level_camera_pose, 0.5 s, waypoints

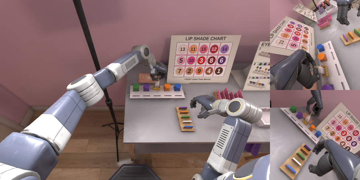R 309 565 296, 0 100 -1, -19 1 98, 43, tips 14 18 124, 23 76 125, 7 76 126, -10 40 66, -21 39 60. L 138 560 502, 0 100 -2, -96 0 -30, 0, tips 19 -36 106, 19 -55 108, 7 -44 64, -10 -41 57, -22 -41 52. Base. Head 0 53. Camera 662, 0 80 60, 100 0 0
R577641324500600499481501598043t500500500i500500500m500500500r500500500l500500500 L535640375500600498404500470000t500500500i500500500m500500500r500500500l500500500 B500500500 E500500

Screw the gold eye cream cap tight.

Rt499500500r500500499 L535640375500600498406499466002t500502501i500498500m500501501r500500501l500501501
